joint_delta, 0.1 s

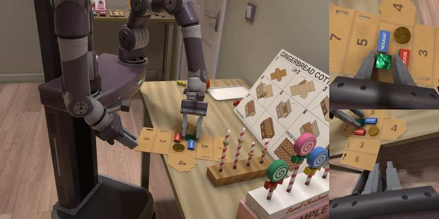R joints 57 11 36 132 76 43 13, 281 -254 81, 47 49 -73, 60 -79 -14, 16. L joints -18 22 45 94 92 29 35, 414 -42 22, 13 -55 -82, -97 -24 0, 41. Torso joints 652. Base. Camera 633 -950 633, -30 82 -48, 93 37 6

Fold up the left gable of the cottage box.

L501498502501501500498500 B500500500
